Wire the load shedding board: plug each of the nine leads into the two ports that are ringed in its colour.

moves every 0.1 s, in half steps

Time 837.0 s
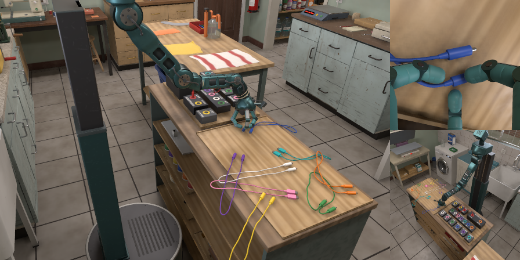C532 R563706570502589454414478453028t500478636i519511636m481511636e487637565

R500502500t500503501i498499500m502499501
Rt500505501i496498500m504498501
hold
Rt500504500i496498500m504498500
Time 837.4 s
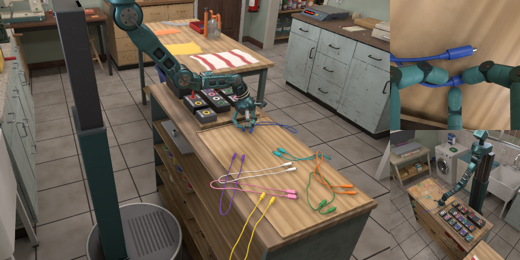C532 R563706570502589455415478453019t500482637i516509636m484509636e487637565

Rt500504500i496498500m504498500
Rt500504500i500500501m504498500
Rt500504500i501500500m504498500
Rt500504500m500500499
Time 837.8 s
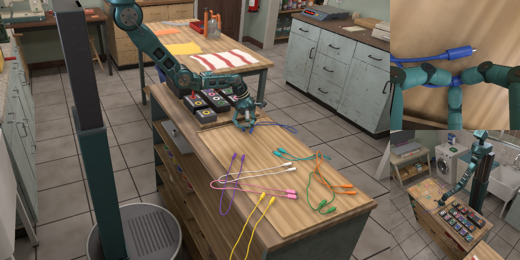C532 R563706570502589454415478453014t500486637i515509636m487507637e487637565

Rt500501499i498499499m502499499
Rt500502498i494497498m505497497
Rm506497497
R500498500t500502498i495497498
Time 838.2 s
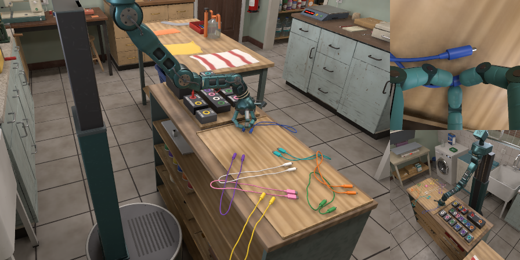C532 R563706570501589454415477453011t500487636i513507635m487507637e487637565

R500494500
R500488500t500503498
R500484500t500502499
R500480500
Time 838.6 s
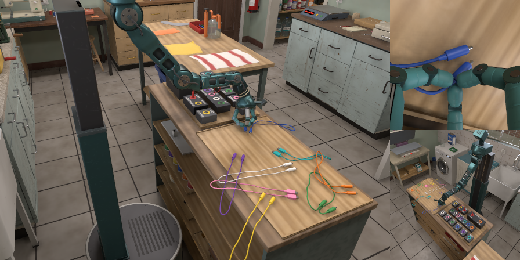C532 R563704570501589455415477453007t500488635i510506634m490506635e486638564

R500474500i500500501m502499500
R500466500t500501500
R500466500
R500478500m502499499
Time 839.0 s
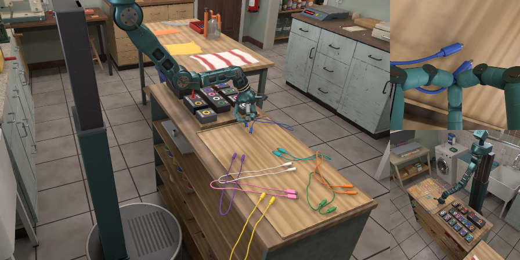C532 R563697570502589455415478453006t500488636i510506635m491505636e485638564

hold
hold
hold
R506474513506498502500t500504498i497498498m504497497
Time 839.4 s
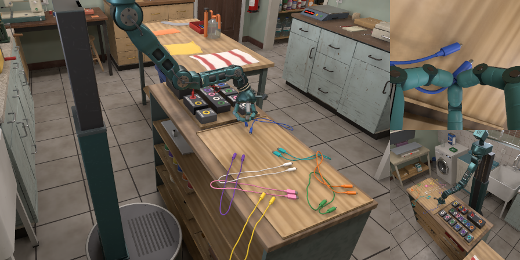C532 R562696570501589455415477453006t500488636i510506635m491505636e485638564

R510450530512494502500t500506497i494497497m507496495
R515442551525484501500t500506496i493496496m508495494
R518446569539476500500t500508495i493496495m510494492
R521448574546472498500t500509494i493496495m512493490
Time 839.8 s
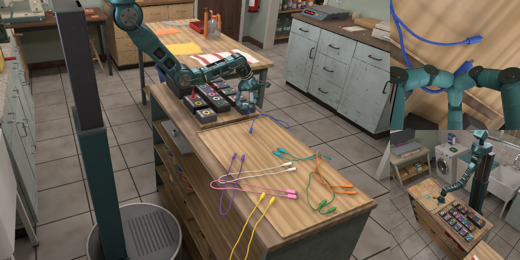C532 R566684583506597476422490438002t500490636i506503632m491505636e487637564

R516458575546470496500t500510493i492496494m514492489
R508468578548470493500t500511492i491495493m515491487
R501474580549472491500t500512491i490494492m516491486
R494482583551476490500t500513491m517490486
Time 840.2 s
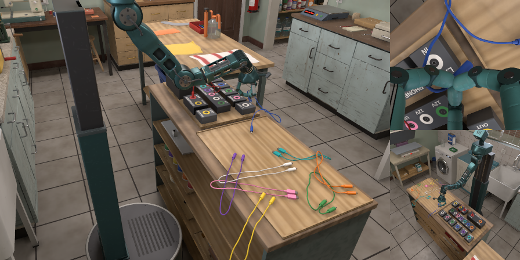C532 R568677602513598513438519424001t500490636i505503632m491505636e488637562

R488486587552480488500m517490485
R484492592553488486500i490494491
R480496595554496487500i489494491m518490485
R475500598553506490500t500513490
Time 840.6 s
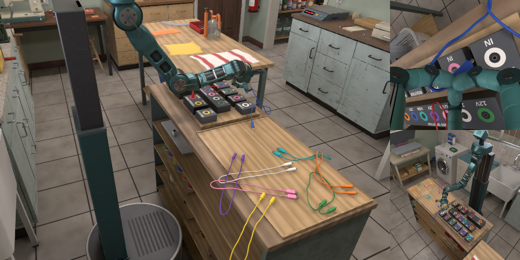C532 R565675623520584551447553434001t500490636i505503633m491505637e482641561

R472502601552516494500
R469502602550524498500t500514490m518490484
R466502600545530505500
R464502598536536512500
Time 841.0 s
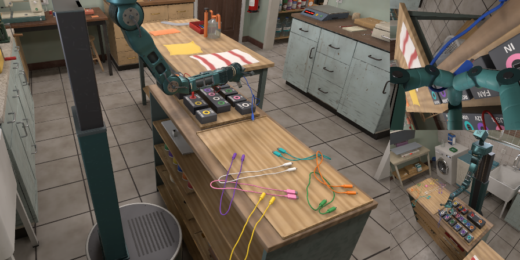C532 R558675646532562571437570467000t500490637i505503633m491505637e473645565

R464498593530538516500i488493490
R472494568522528515500
R480498540512518513500
R484498526506512511500t500513491i490494492m517490486
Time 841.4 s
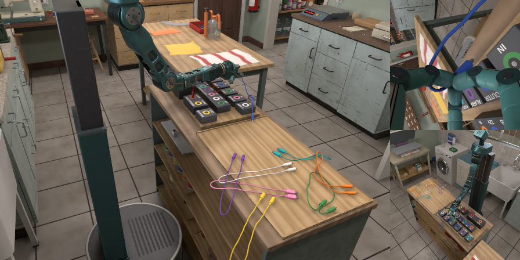C532 R553675660539556573425565490000t500490637i505503634m491505637e468645572

R484498524505510510500t500511493i493496494m514492489e492498516
R484496526505512510500
R483500528506512511500t500511492i492495493
R472494539509516516500
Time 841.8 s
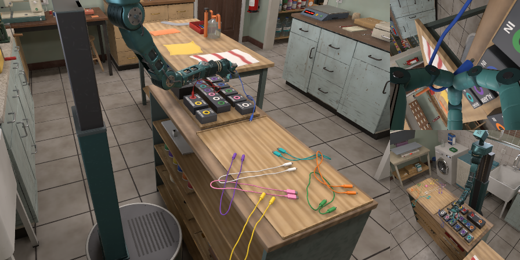C532 R549674665541556572419559500000t500490637i505503634m491505638e467644575

R448500553510524530500
R445510549505526536500
R468526528499520532500t500512491i490494492m516491486
R490528509496514522500t500514489i489494490m518490484
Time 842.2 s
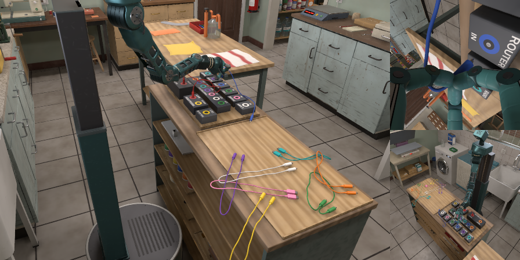C532 R540678674538564567409538516000t500490637i505503634m491505638e464642583

Rt500513490i490494491m516490485
R500502500t500512492i491495493m515491488
Rt500511492i492495493m514492488
hold
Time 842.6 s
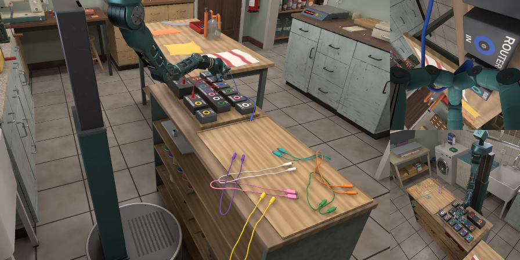C532 R540679674538565566408536517000t500491638i505503634m491505638e465641585

R500500500m515492488
hold
hold
hold
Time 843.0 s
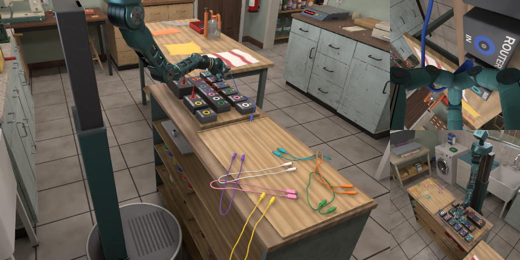C532 R540679674538565566408536517000t500491638i505503634m491505638e465641585

hold
hold
hold
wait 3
R502520488499500497500
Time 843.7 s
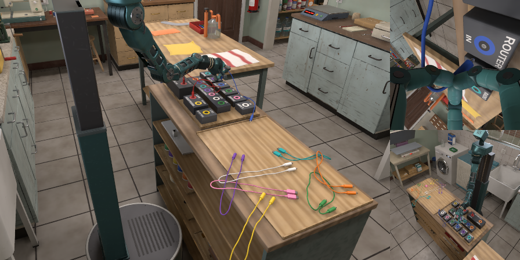C532 R540679674538565566408536517000t500491638i505503634m491505638e465641585

R503538482500500496500
R502532490
R500514504
R500506511
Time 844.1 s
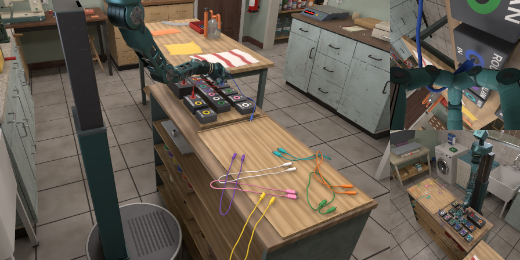C532 R540685672539565566409538517000t500491638i505503634m491505638e465641584

R498506512498500499500
R498506512
R500506511
R500508504
